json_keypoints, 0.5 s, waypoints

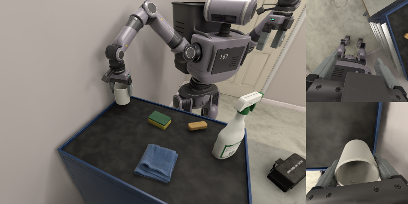R 92 -649 1056, -10 9 -99, -65 -76 -1, 81. L 341 -24 1295, 0 0 -100, 0 -100 0, 94. Camera 758 -800 1467, -73 36 -58, 42 91 3
{"right": {"points": [104.3, -660.2, 1174.6, 124.8, -610.5, 1056.0, 59.6, -687.6, 1055.4]}, "left": {"points": [340.7, -24.4, 1414.7, 340.6, -81.3, 1294.6, 340.6, 32.7, 1294.7]}}

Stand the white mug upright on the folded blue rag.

{"right": {"points": [223.0, -647.2, 1189.6, 214.8, -598.6, 1071.1, 200.0, -688.3, 1070.2]}, "left": {"points": [340.6, -24.0, 1414.7, 340.5, -81.0, 1294.7, 340.5, 33.0, 1294.7]}}
